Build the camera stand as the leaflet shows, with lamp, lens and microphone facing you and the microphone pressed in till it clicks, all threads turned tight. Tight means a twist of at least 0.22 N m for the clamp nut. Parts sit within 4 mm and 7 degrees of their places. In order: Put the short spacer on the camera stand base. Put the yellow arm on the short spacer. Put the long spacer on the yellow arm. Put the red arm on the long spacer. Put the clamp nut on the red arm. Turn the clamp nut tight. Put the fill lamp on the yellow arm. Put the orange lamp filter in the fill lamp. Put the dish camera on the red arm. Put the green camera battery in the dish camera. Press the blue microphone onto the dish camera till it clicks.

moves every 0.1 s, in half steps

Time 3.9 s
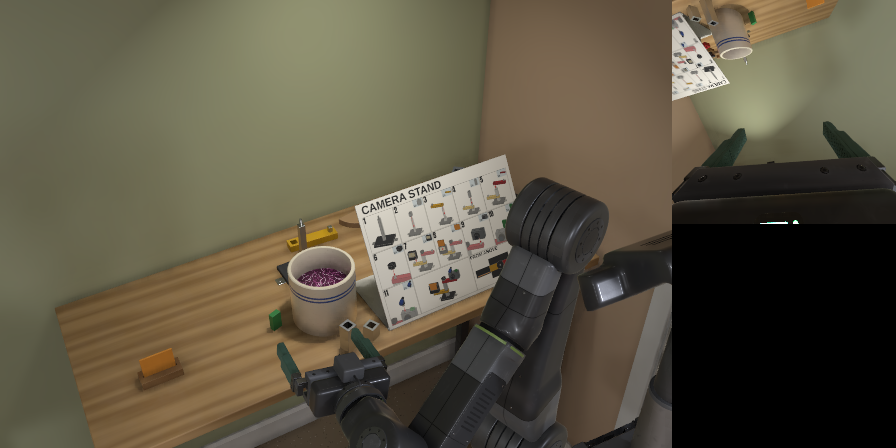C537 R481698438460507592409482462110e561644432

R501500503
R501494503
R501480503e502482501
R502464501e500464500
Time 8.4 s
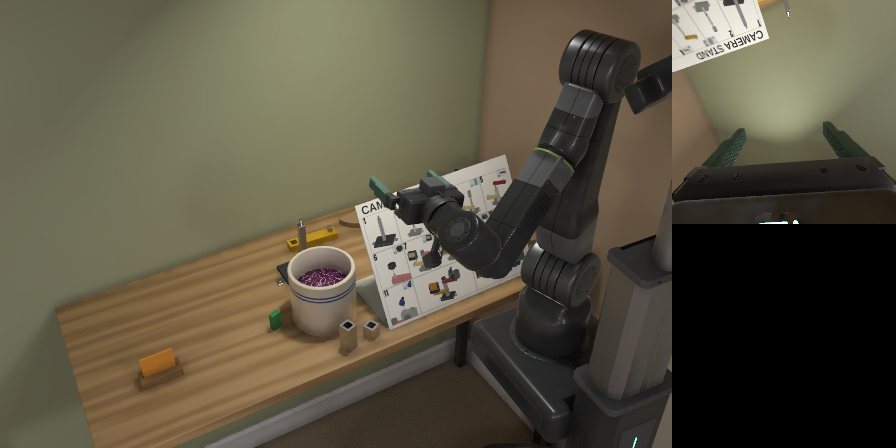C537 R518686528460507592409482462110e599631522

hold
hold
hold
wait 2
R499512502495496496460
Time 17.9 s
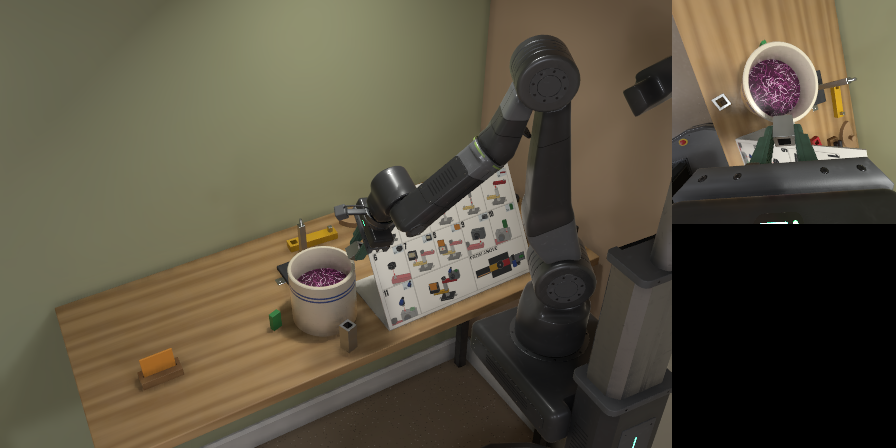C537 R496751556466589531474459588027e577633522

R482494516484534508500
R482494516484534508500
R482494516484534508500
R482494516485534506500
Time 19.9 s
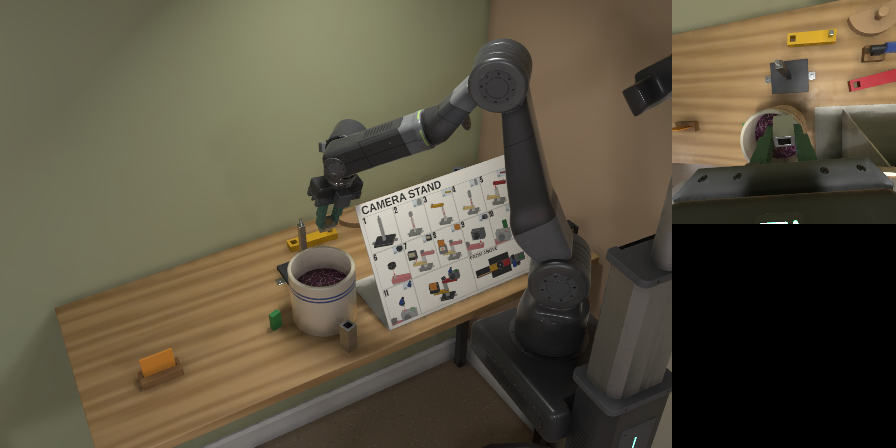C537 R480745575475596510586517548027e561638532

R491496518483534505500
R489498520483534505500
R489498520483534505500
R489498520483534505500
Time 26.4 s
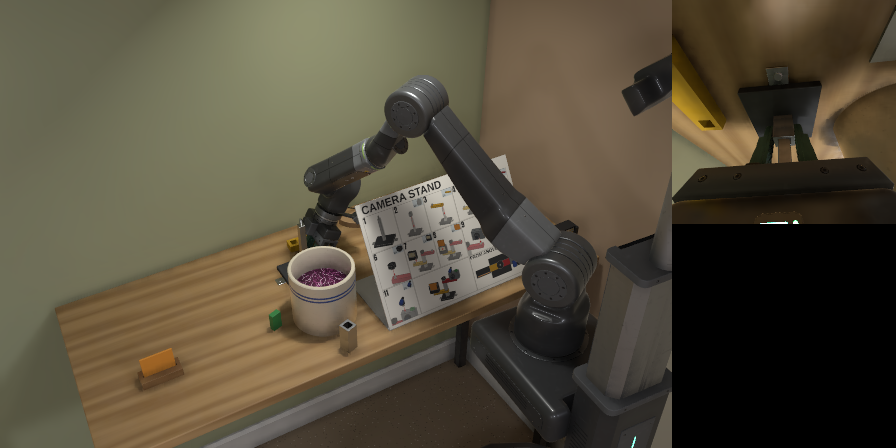C537 R463793598456587478545500411027e530669567

hold
hold
R502498497
hold
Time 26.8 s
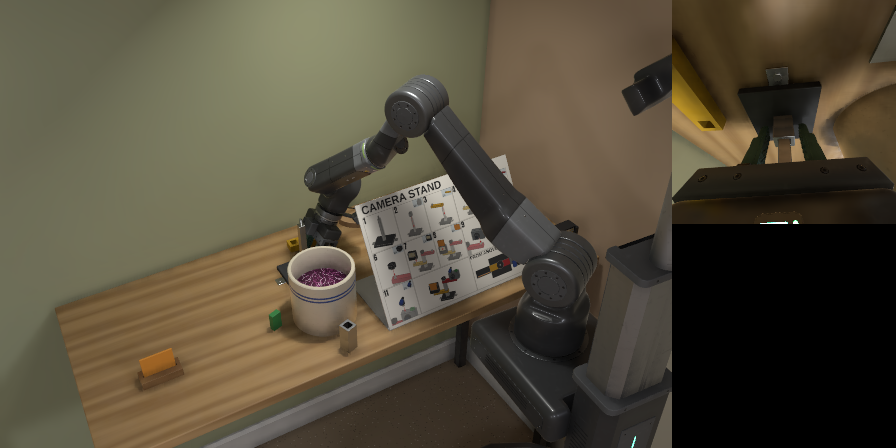C537 R463793598456587478545500411041e530669567

hold
hold
R517478508
R536458519501500498517
R558454536502502497500
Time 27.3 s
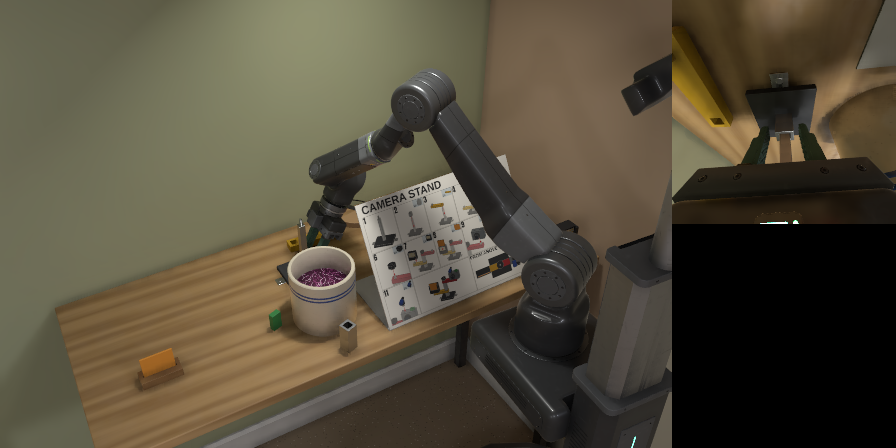C537 R466788600456587478545500411041e533666567

R566466555504504495500
R543478578503504492500
R514486595503506492500
R494496597503508492500
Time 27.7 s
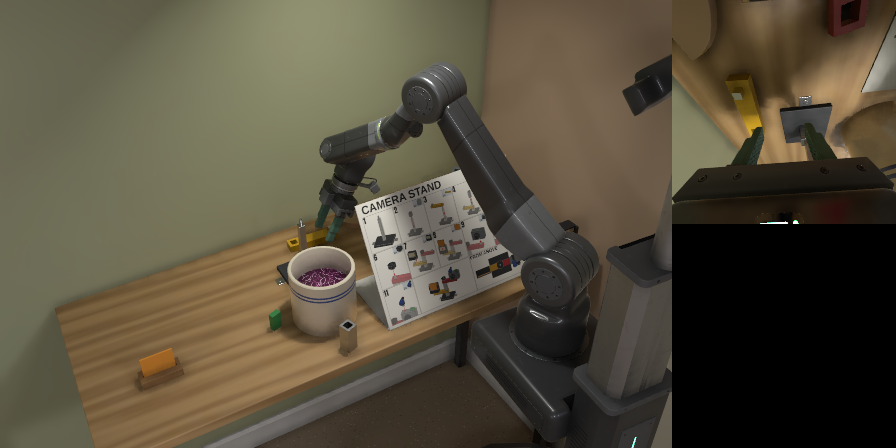C537 R475783619460590482541500409058e539665573

R488504590503508492500
R486514563
R487520536501502498500
R492514514
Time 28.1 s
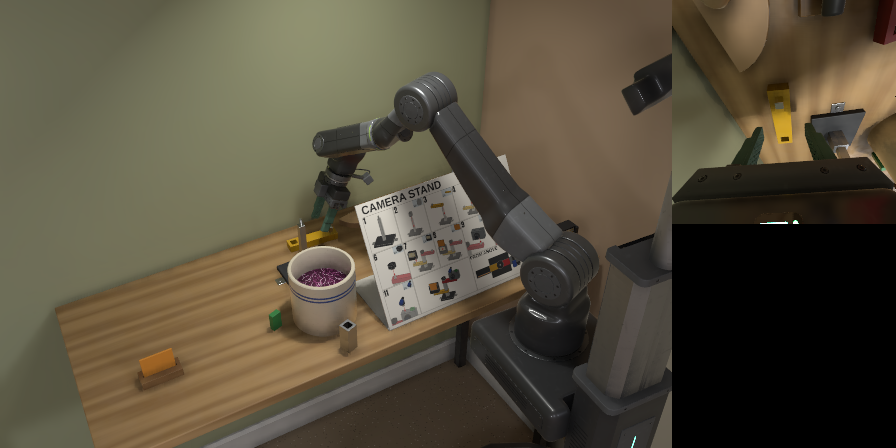C537 R472787631463591484539500408058e536673580

hold
hold
hold
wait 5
R494514495
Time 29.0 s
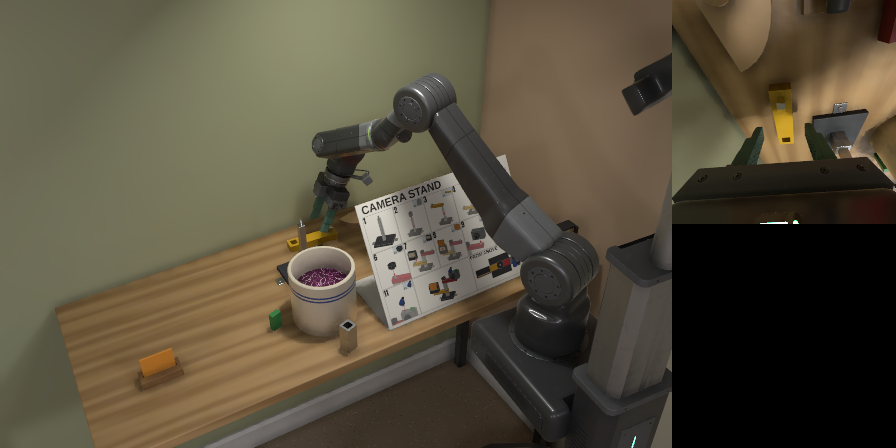C537 R471787631462591484539500408058e535674580

R485532493
R482542491
R483538492500500500500
R488532493
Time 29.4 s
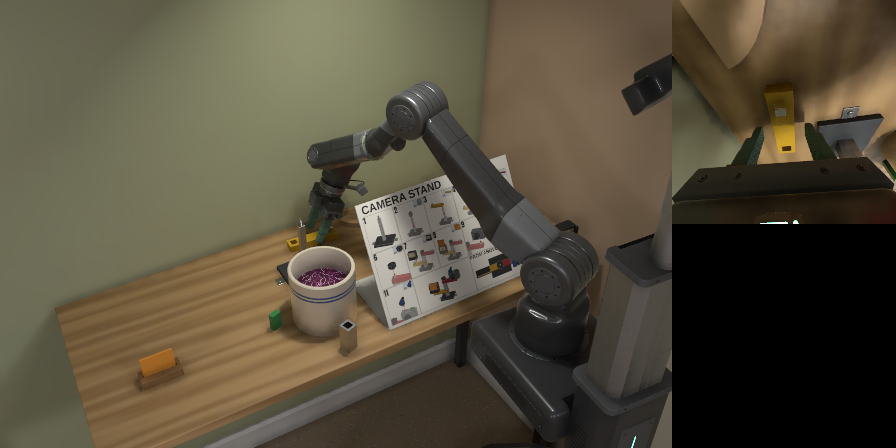C537 R468795629463591484539500408058e531680581

R492522497
R497510498
hold
hold
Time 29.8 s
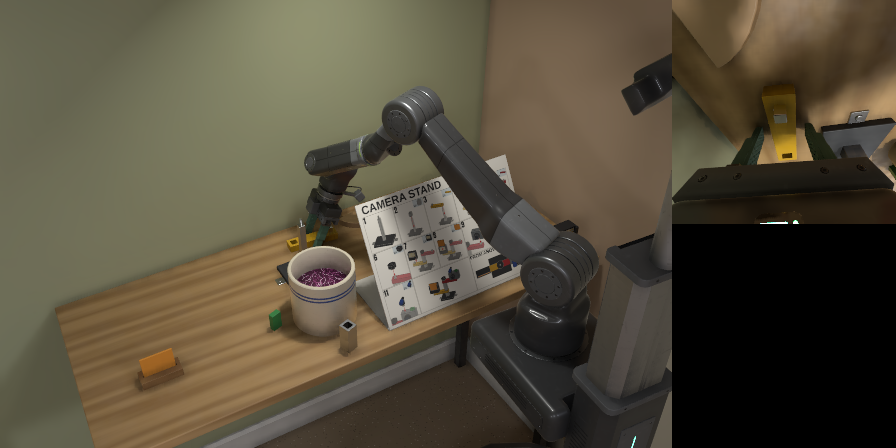C537 R466798629463591484539500408058e529682582

R503498500500500500460
R503498500500500500460
R503498500500500500460
hold
R501498498500500500460
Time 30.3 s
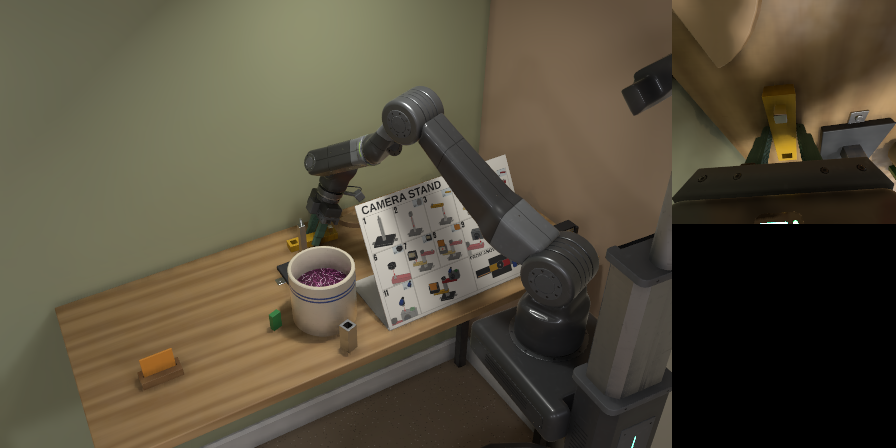C537 R466798629463591484539500408031e529682582

R501498498500500500490
R501498498500500500490
R504498498500500500490
hold
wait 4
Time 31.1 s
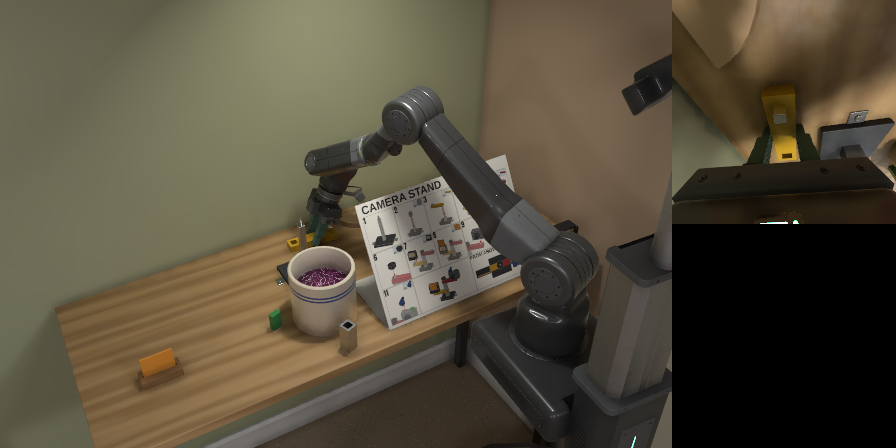C537 R466798629463591484539499408031e529682582

R503472500504496501500
R503448500507490501500
R504442495513482500500
R507454495518474499500
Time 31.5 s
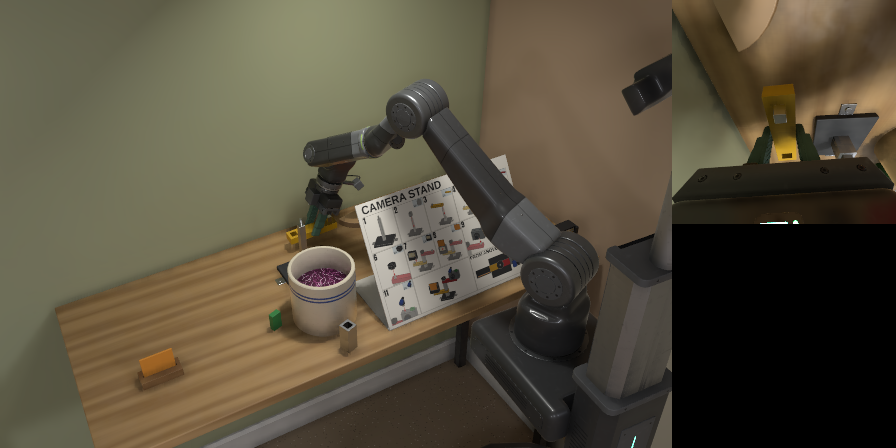C537 R466790629464592486546505411031e531677579

R507462495521468499500
R507466495521468499500
R508468493521468499500
R506466492521468499500
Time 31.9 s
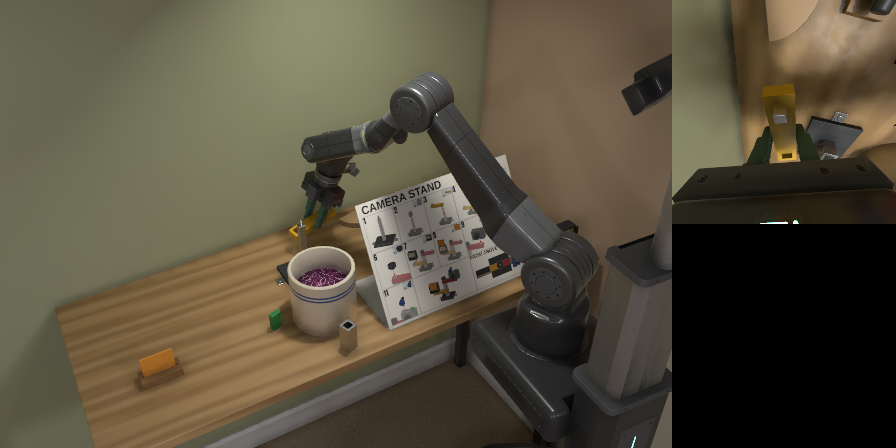C537 R468782627467594494568519429031e533671574

R506464492520468498500
R506464492518466499500
R506462492517466498500
R507462491517466498500
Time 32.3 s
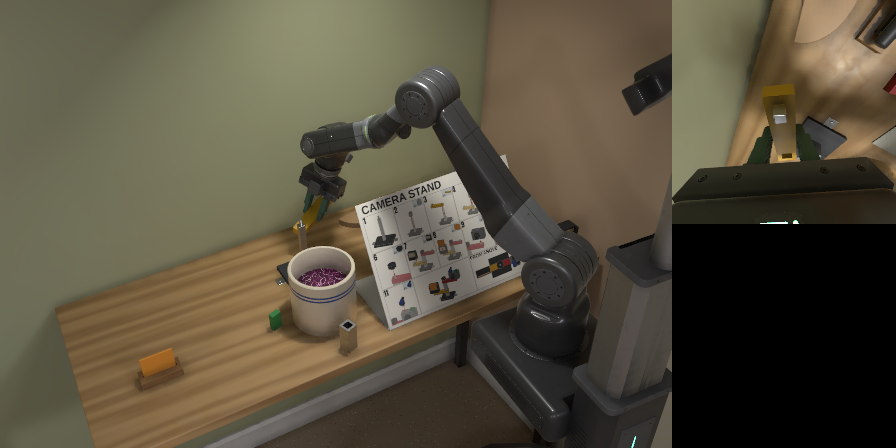C537 R468775626470595499583526451031e535665569

R507462491515464497500
R509462492515464497500
R509464492515466497500
R507466491514466496500
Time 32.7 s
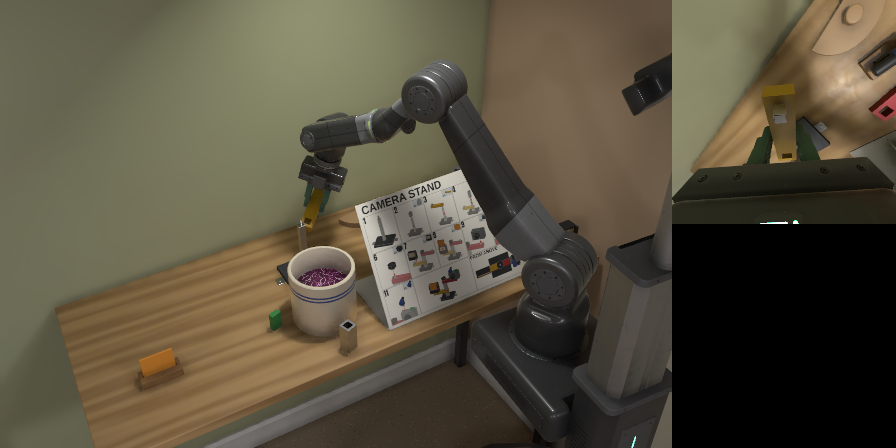C537 R470767624472596502594528479031e538660565

R506466489514464496500
R504466488511464496500
R503468487511464496500
R501468486512464494500
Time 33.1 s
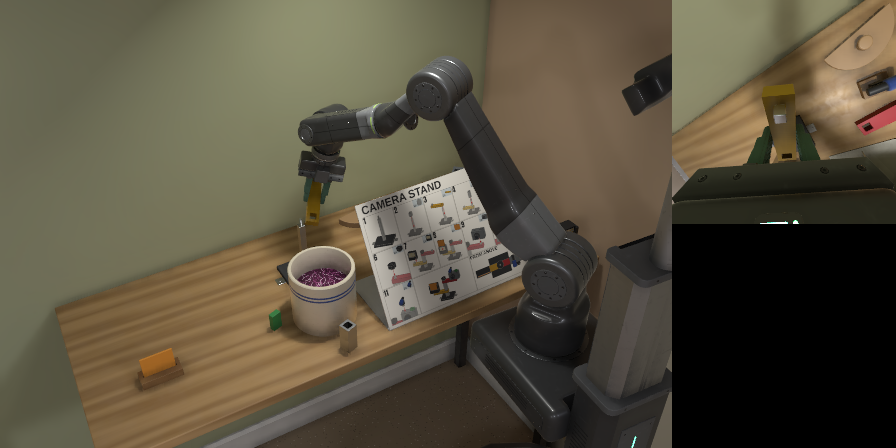C537 R470760622474597503596525508031e540657562

R499470482512464494500
R498472480511464496500
R493474479509464495500
R493474479509464495500
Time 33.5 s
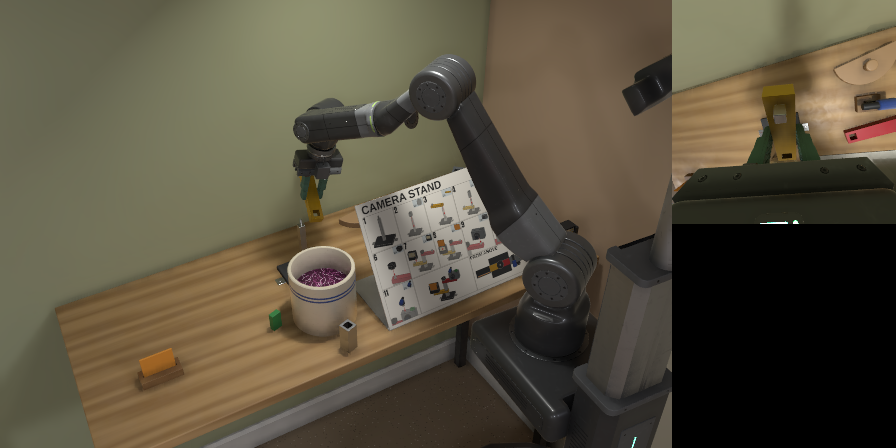C537 R469756618477597505592520532031e541655558

R491474480509464495500
R489476478508464493500
R489478478509462492500
R489478478509462492500
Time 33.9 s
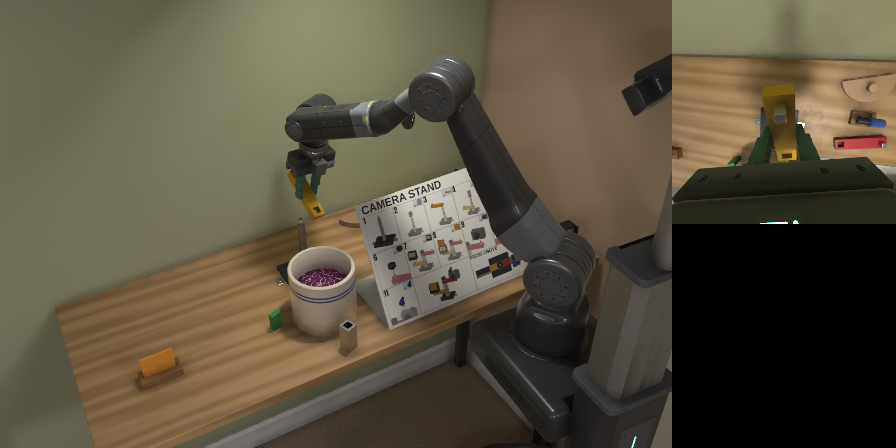C537 R466750613481598505578511561031e540654555

R489478478506464492500
R489482478506464489500
R489488478506464489500
R489490478506464489500
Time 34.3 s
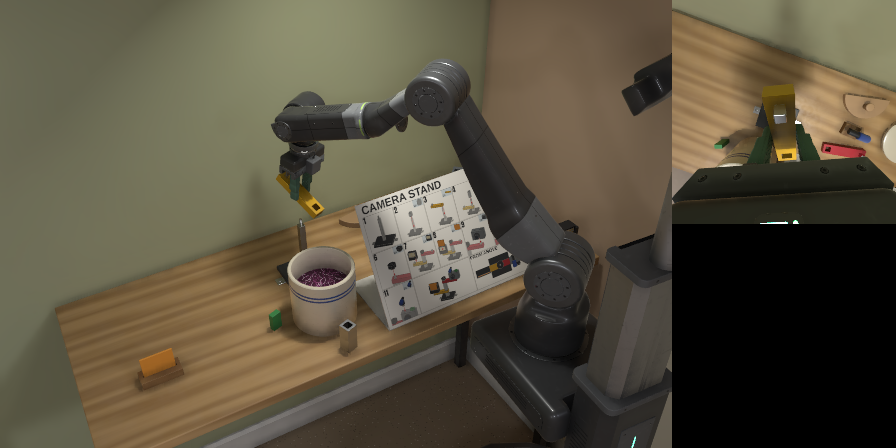C537 R463747609488599506559503580031e538654552

R491492480504464488500
R491494480504464488500
R491496480503466487500
R489496478503466487500
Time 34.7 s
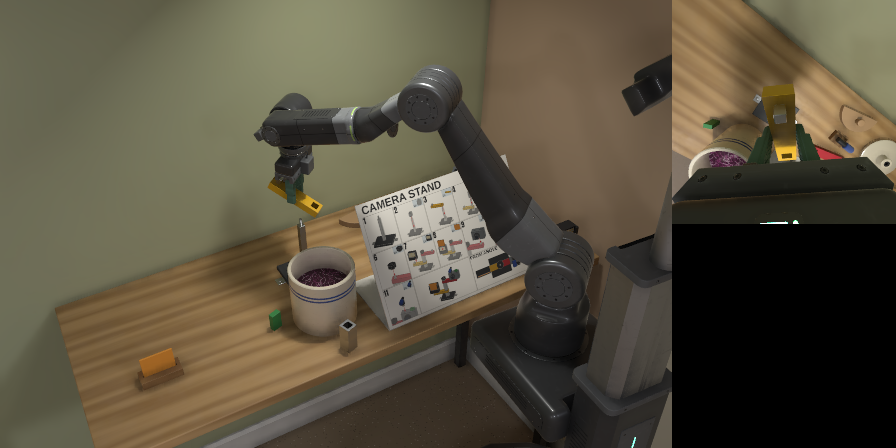C537 R460747604496600506536496593031e534657550

R488500480504464485500
R488502480502464484500
R486502479501466483500
R488502480501466483500
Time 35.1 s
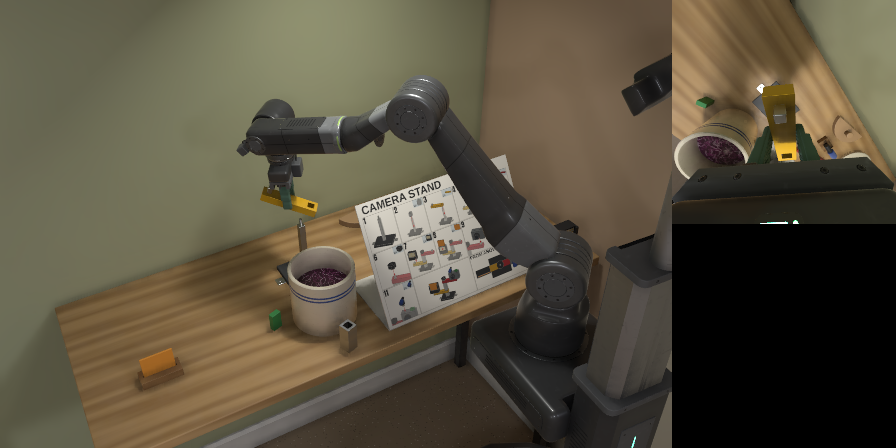C537 R457747601505600508512492599031e529661549

R489502481501466483500
R489502481502468481500
R491502483501468480500
R492504481499468479500
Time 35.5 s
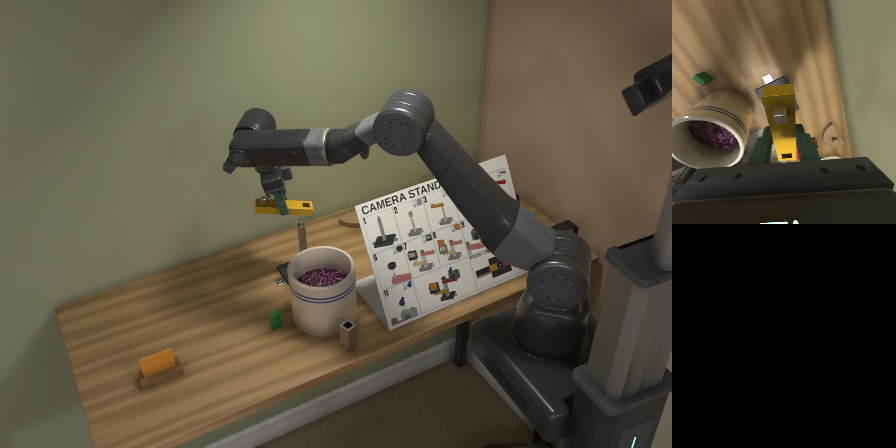C537 R454748597517598511485491599031e522666547

R495502483500470477500
R495504483500470477500
R494506485499474479500
R497508488499478482500
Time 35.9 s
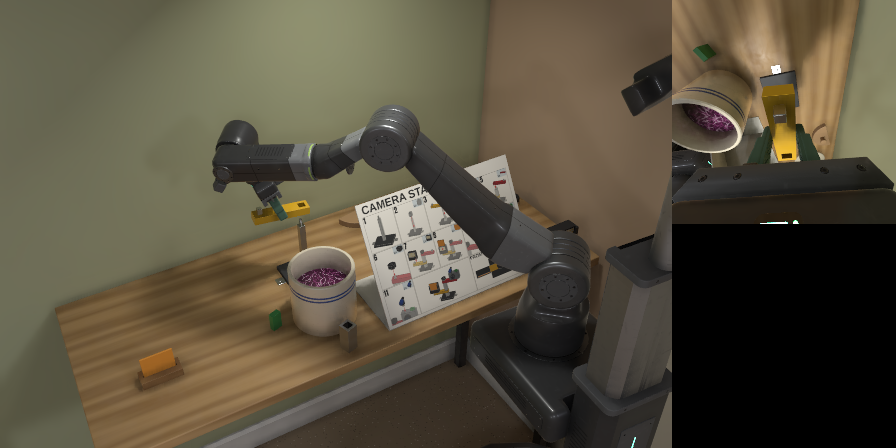C537 R452750593532593516461497592031e515673544

R499512492500484487500
R501514493499490492500
R501508496499494494500
hold
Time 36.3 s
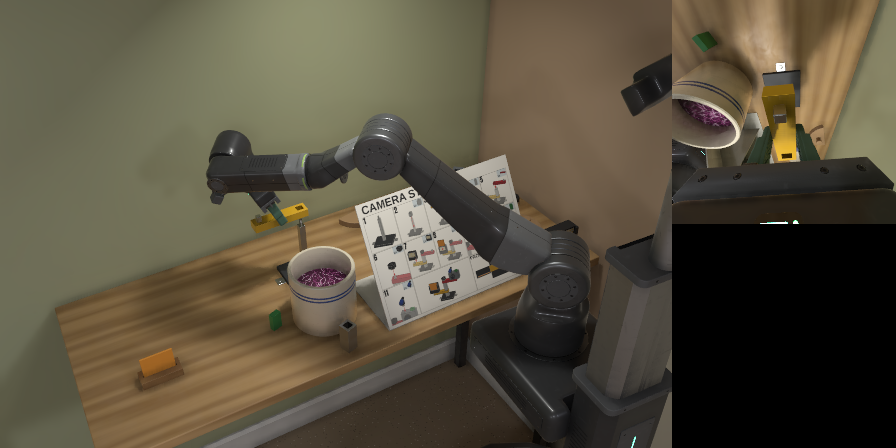C537 R452752592536591518454500589031e512677543

hold
R504498498
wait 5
R503516500
R503534500
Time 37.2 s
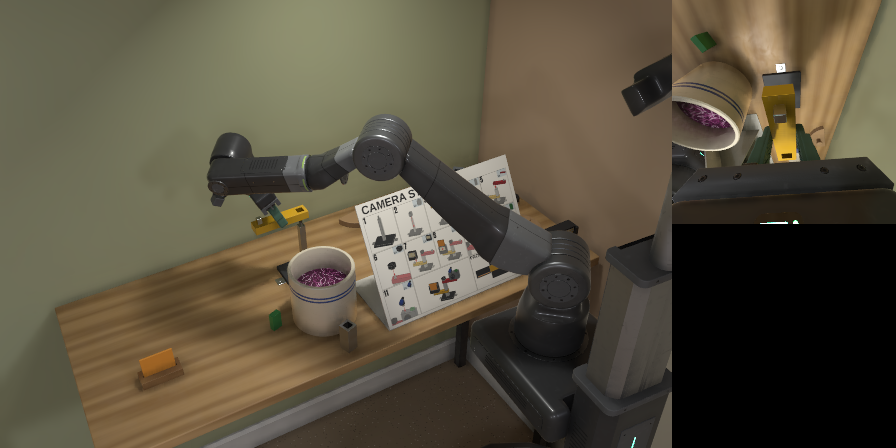C537 R452754592536591518455500589031e512678544

R501536498
R501524498
R504514498
R504508498
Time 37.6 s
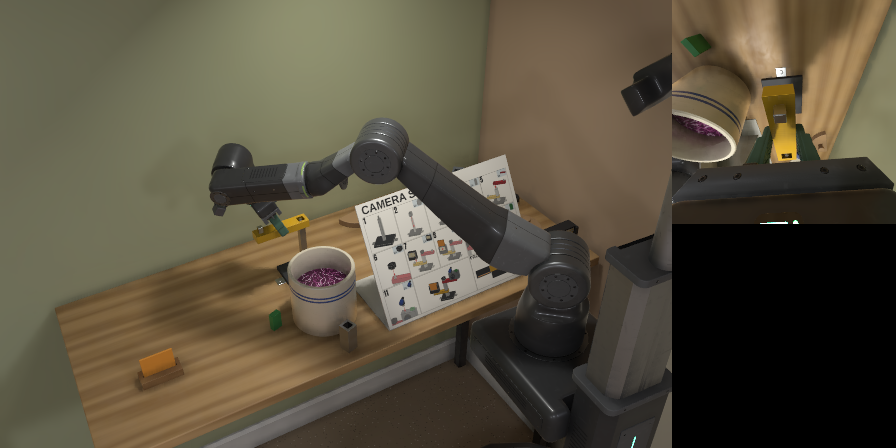C537 R452760592536591518455500589031e510680544

R503504500
hold
hold
hold
R501522498
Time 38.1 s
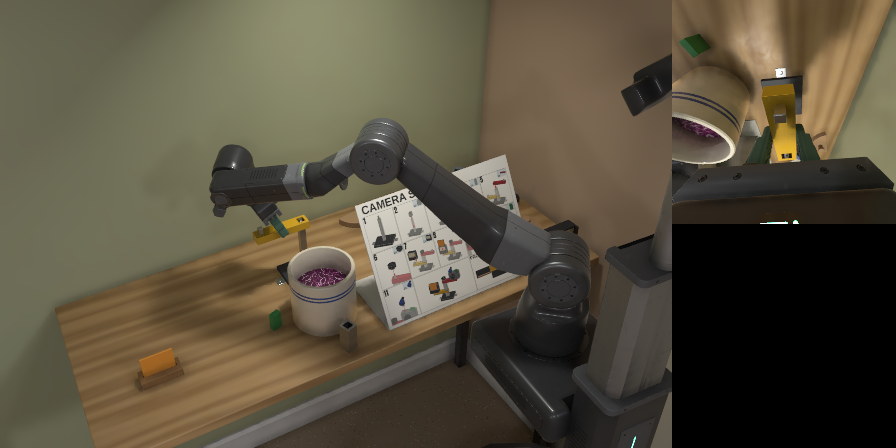C537 R452762592536591518455500589031e510680544

R501548498
R503568500
R504574498
R503574500
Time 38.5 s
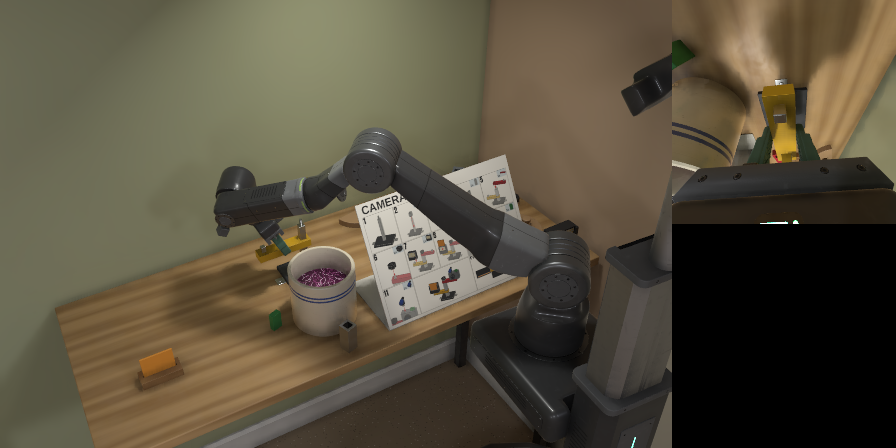C537 R452775592537591518455500589031e507685545

R501564498
R504546498
R503528500
hold
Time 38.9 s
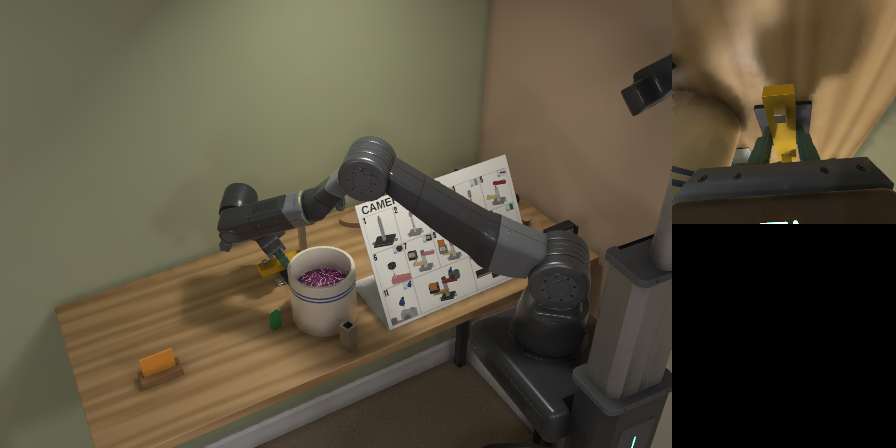C537 R452787592536591518455500589031e504690545

R501500498
hold
hold
R504498498499500502515
hold
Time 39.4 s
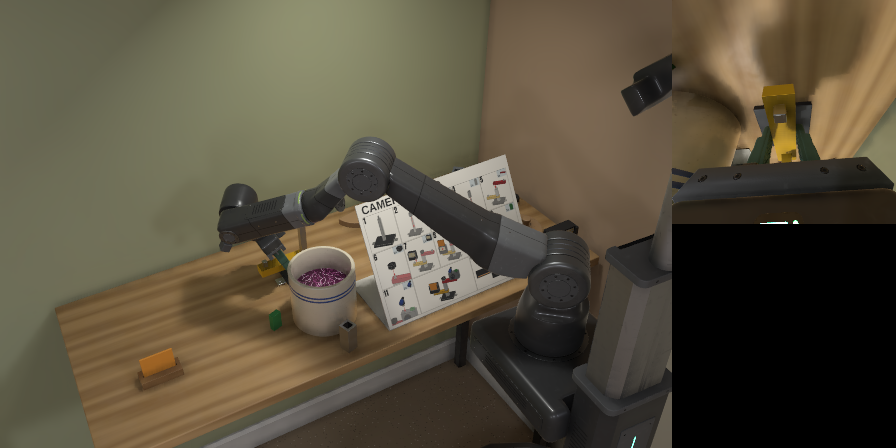C537 R452787592536591518454500589031e504690545

hold
hold
hold
hold
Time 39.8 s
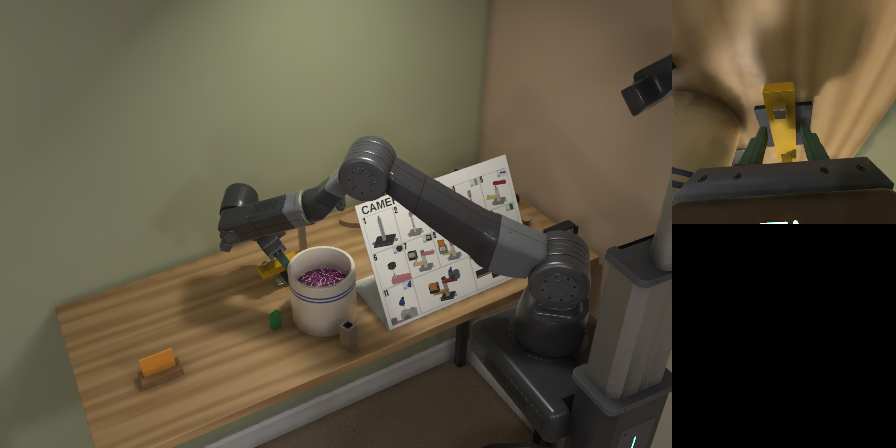C537 R452787592536592518455500589046e504690545

hold
hold
R492474494502502501508
R484450485502504504500
R482442471502508514500
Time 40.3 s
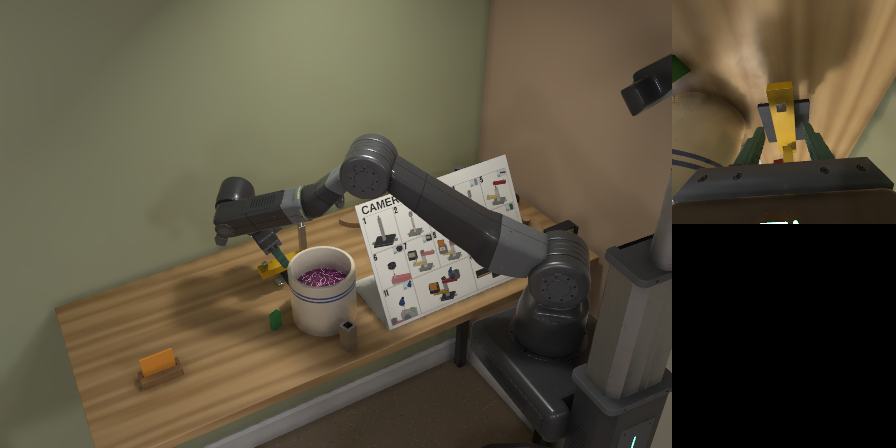C537 R449780590534592518457498590054e505688544

R485446460501514524500
R493452454502520530500
R497460449501522531500
R499462443499522530500
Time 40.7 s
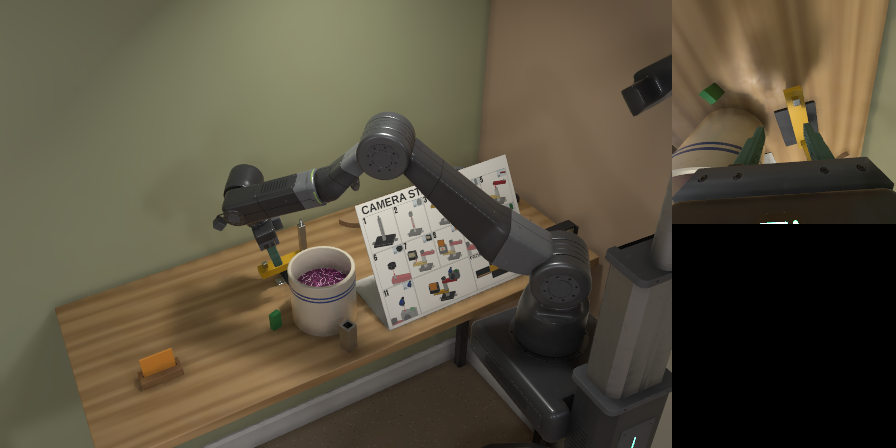C537 R447771580515598515472489595054e513674539

R502460440500522528500
R504460437500524528500
R507460434499526527500
R514464434499526524500
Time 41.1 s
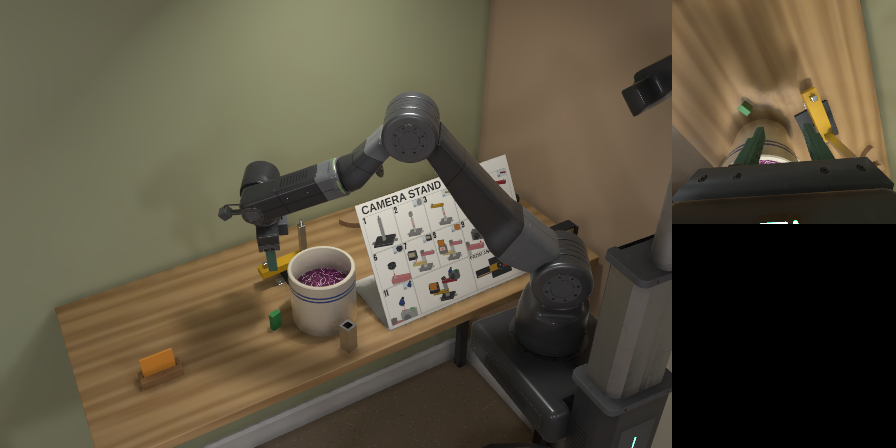C537 R447764568500599514490486598054e524661532

R522468433500526523500
R535472433500528523500
R549476434500528523500
R561484436498530522500
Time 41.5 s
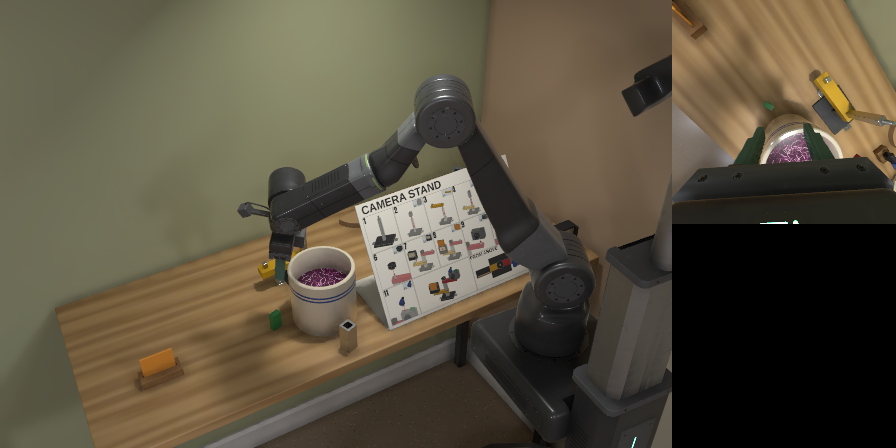C537 R454758553485598516513486598054e537649524

R569492435498530519500
R578496437499530517500
R582496438499532517500
R583502441498534516500
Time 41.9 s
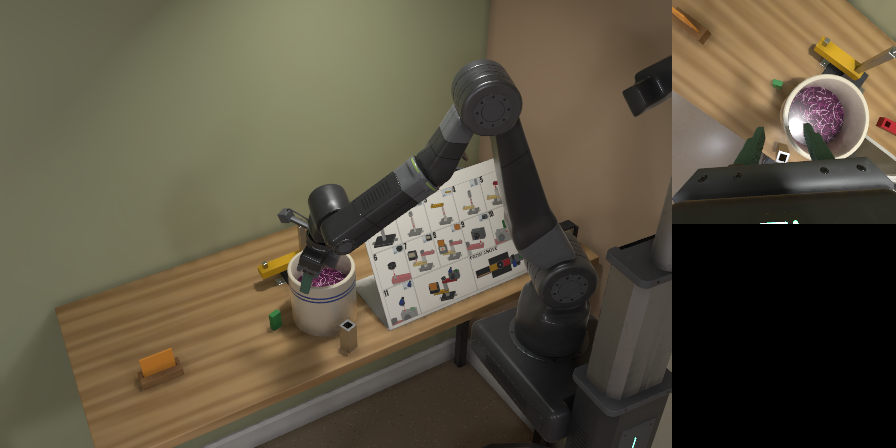C537 R473757538475595521540491591054e553640517

R582512445497534513500
R577530454497532510500
R569546465497532510500
R555562479495532509500
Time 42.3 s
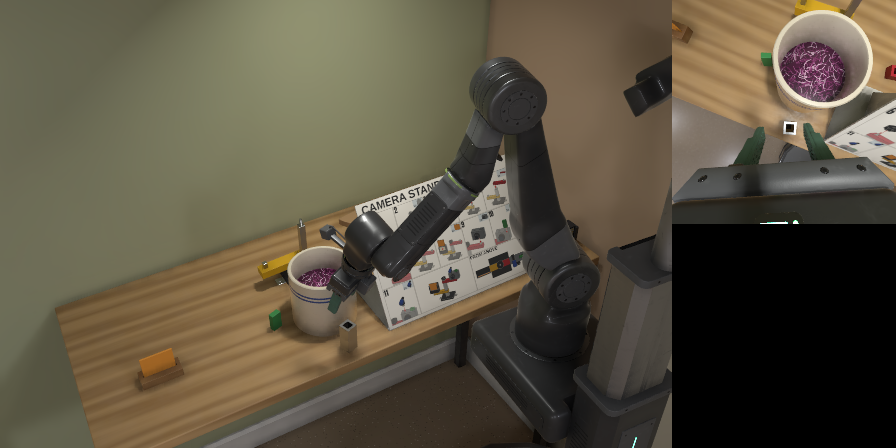C537 R488764528473593526562496579054e561638513

R543570491497528508500
R526562500496518505500
R512546502496508502500
R505524504497504500500
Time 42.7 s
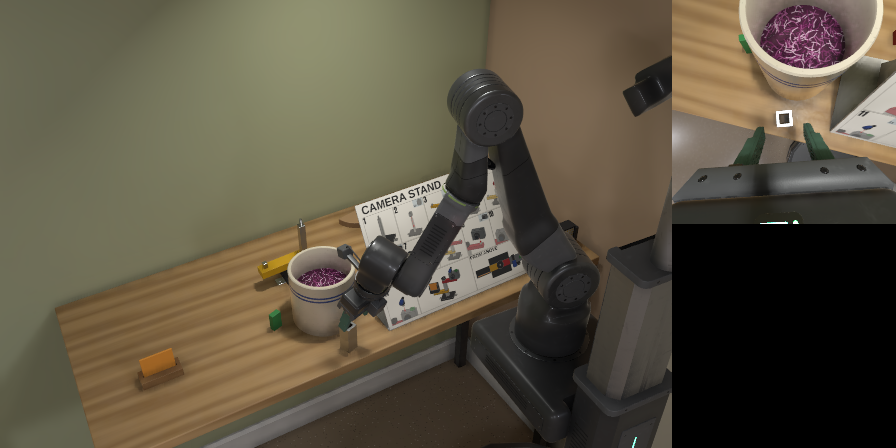C537 R493776528473593527570499571054e552642511

hold
hold
hold
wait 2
R500500503
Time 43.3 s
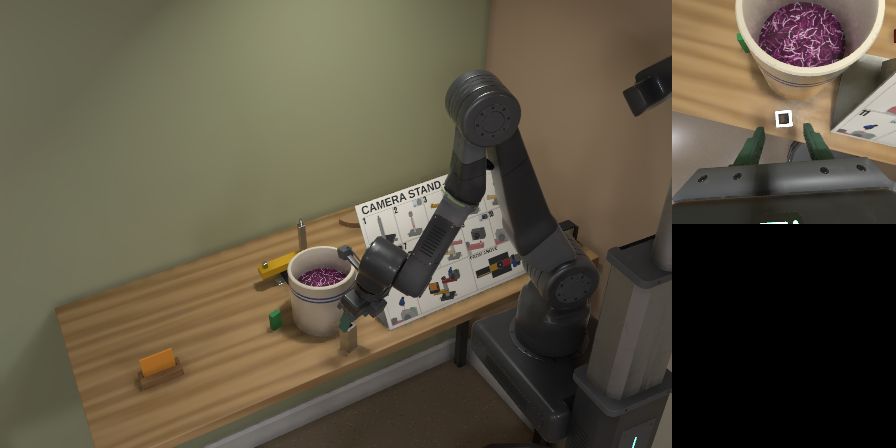C537 R493777528473593527571500571054e551642511

R499500504
hold
hold
hold
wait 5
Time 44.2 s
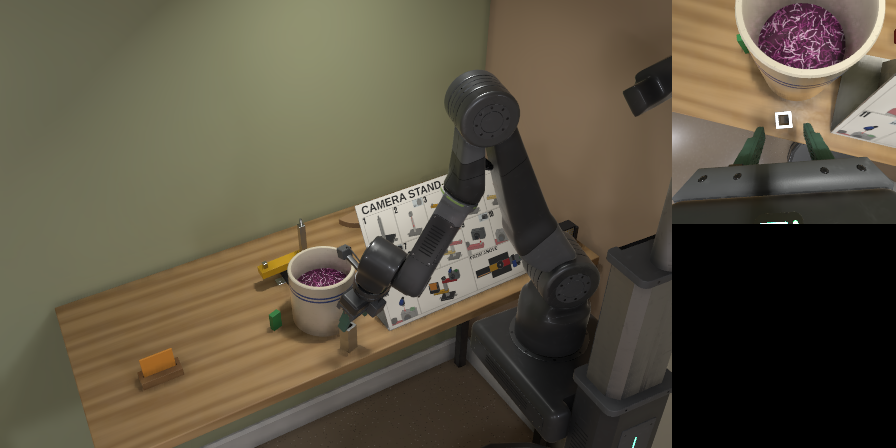C537 R492777528473593527571500571054e550642511

R497516508
R491534511
R490542513
R490538513
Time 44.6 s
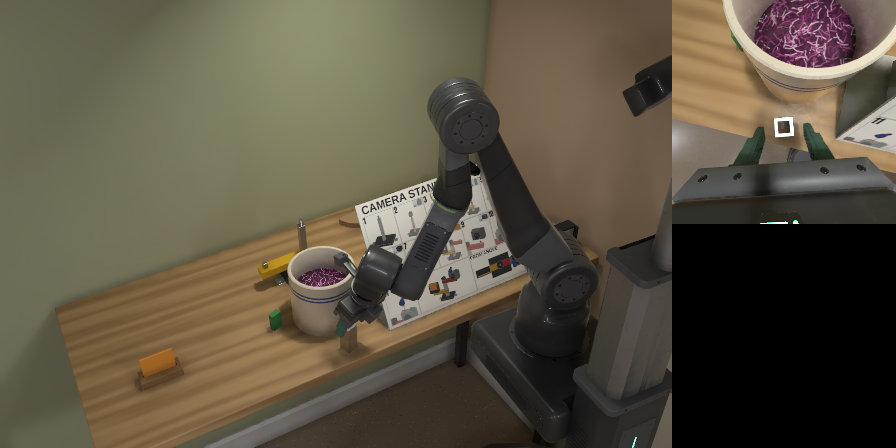C537 R490784530474593527571500571054e543646513

R494530511
R497520508
R499510504
hold
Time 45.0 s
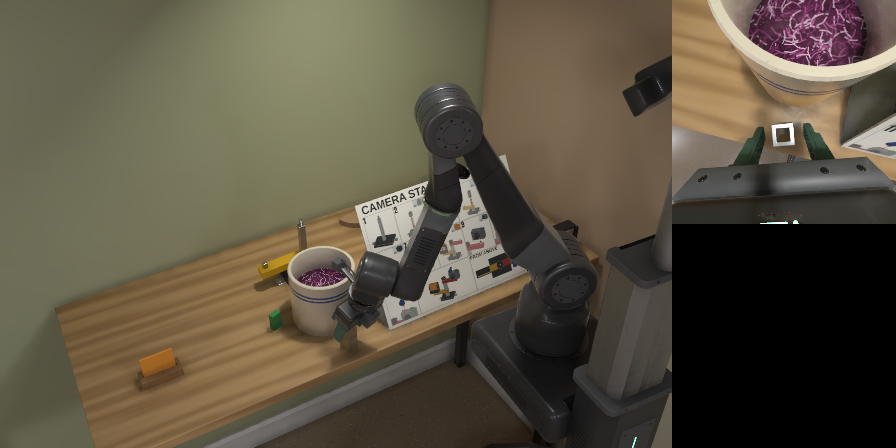C537 R489788532474593527571500571054e538649515

hold
R503498500500500500460
R502500501500500500460
R502500501500500500460
R502500501500500500460
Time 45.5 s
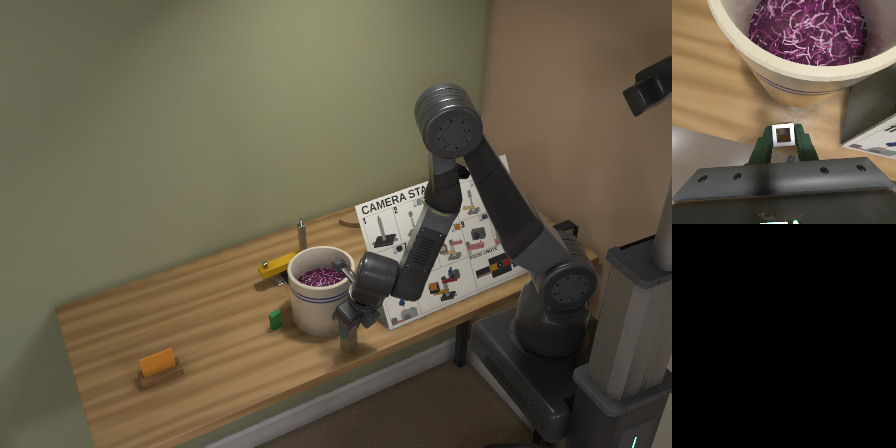C537 R489788532474593527571500571028e537649515

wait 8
R503498500
hold
hold
hold
R502472501
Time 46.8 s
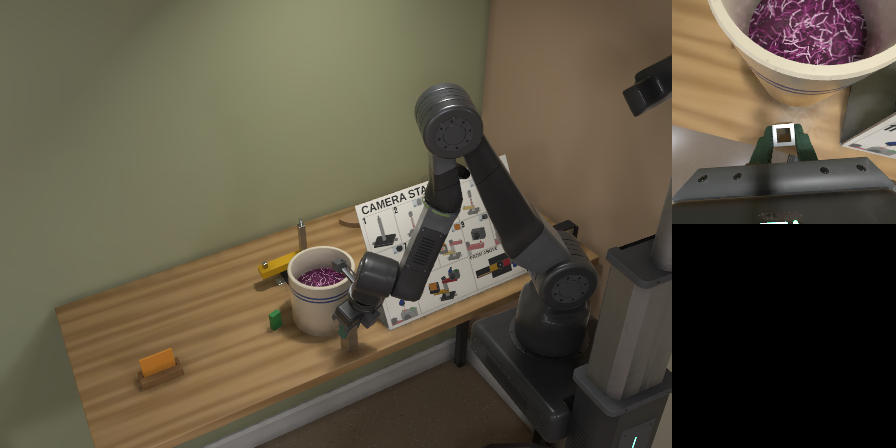C537 R489788532474593527571500571028e538649515

R502442504500502503500
R508414506499504504500
R513400510499506504500
R517394511499508504500
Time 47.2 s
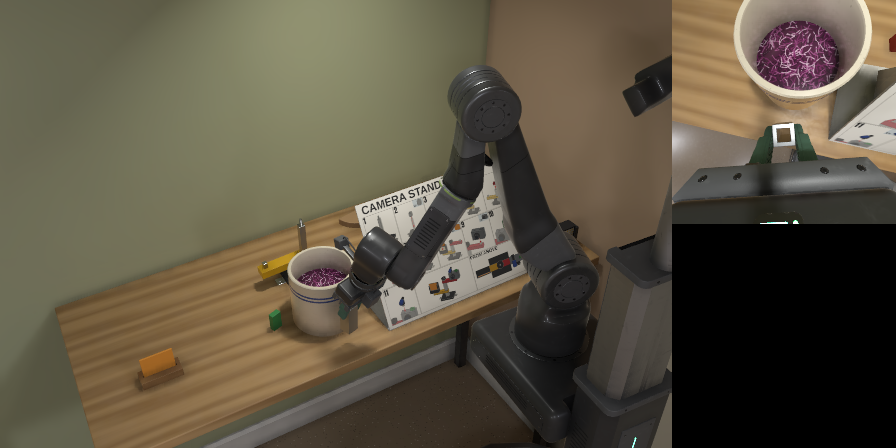C537 R491771533472592527572502569028e555640514

R514394514498508503500
R510396523496508502500
R504402537497510500500
R487420558497510500500
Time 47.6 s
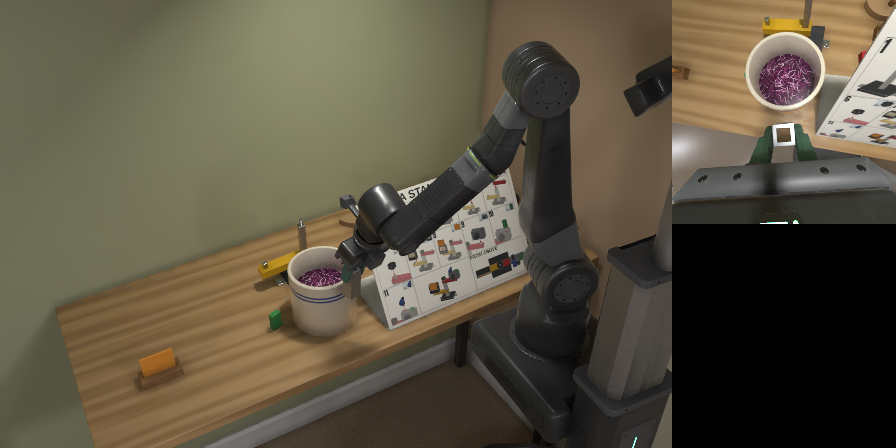C537 R493749538472592526576505564028e576633517

R472442577500510500500
R458466592503510500500
R454480596503510500500
R452486600503510500500
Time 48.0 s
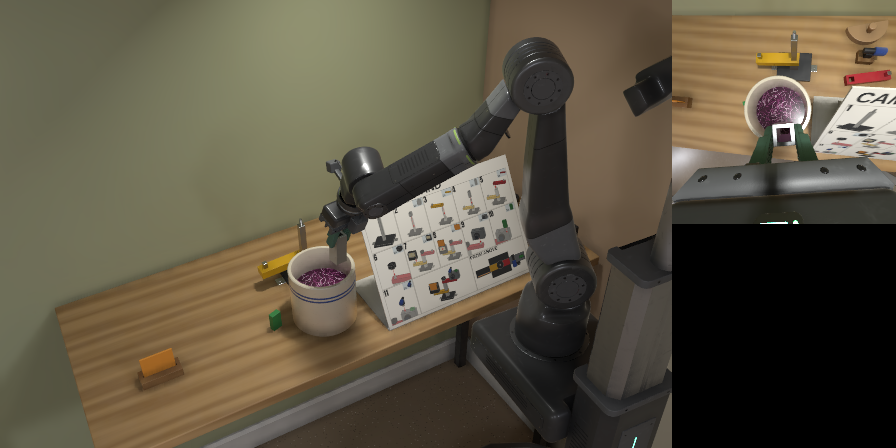C537 R485741556474593527581505559028e573634521

R452488600503510500500
R450492598503510500500
R450494598503510500500
R453498598502510497500
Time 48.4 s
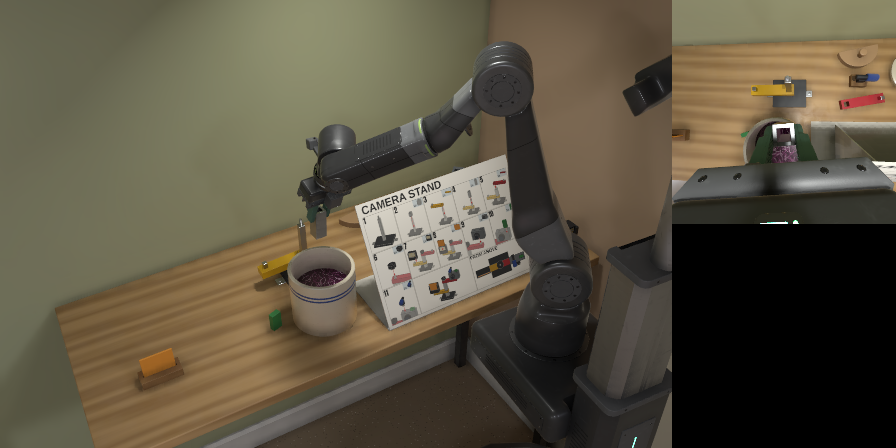C537 R474739577477593530585504553028e560638528

R454500596502510497500
R459502587504510498500
R467504574504508498500
R477510551502506497500
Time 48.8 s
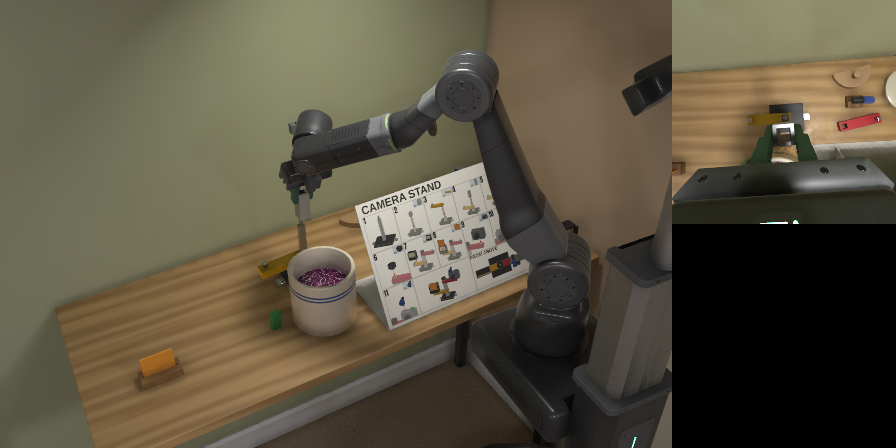C537 R464740595482593533588501547028e548644537

R486514530
R496510512
hold
hold
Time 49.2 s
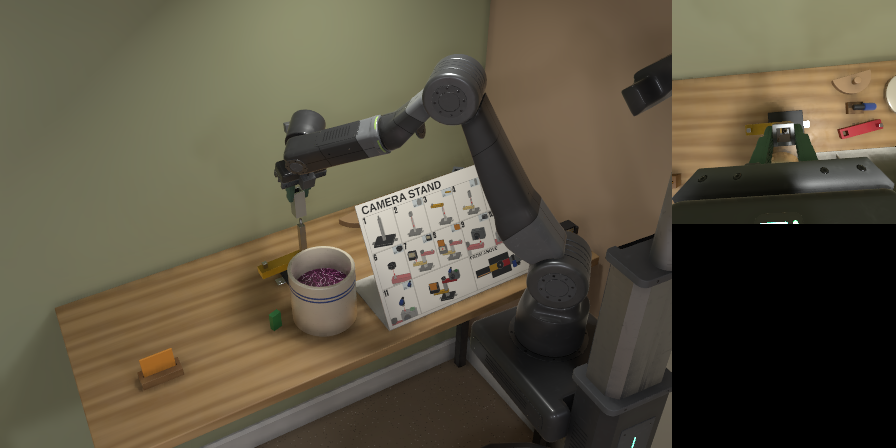C537 R462742599483593533589500546028e544647539

hold
hold
hold
hold
R502496497
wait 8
R505518497
